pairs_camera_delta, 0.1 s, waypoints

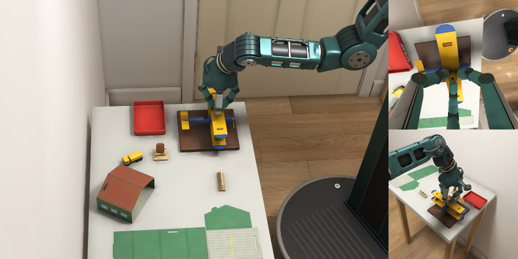R 65 -65 1764, -3 68 73, 84 41 -35, 20, tips 0 -18 152, 15 9 151, -16 9 152. Base. Camera 1362, 4 -67 -74

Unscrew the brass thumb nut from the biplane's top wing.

position x=-1 y=+0 z=+0 rotation rx=-0.3 ry=+11.7 rz=+13.2 grip=+4 thumb thumb_x=+0 thumb_y=-3 thumb_z=+0 index index_x=+3 index_y=+2 index_z=+0 middle middle_x=-3 middle_y=+2 middle_z=+0 | base forward=+0 left=+0 turn_left=+0.0
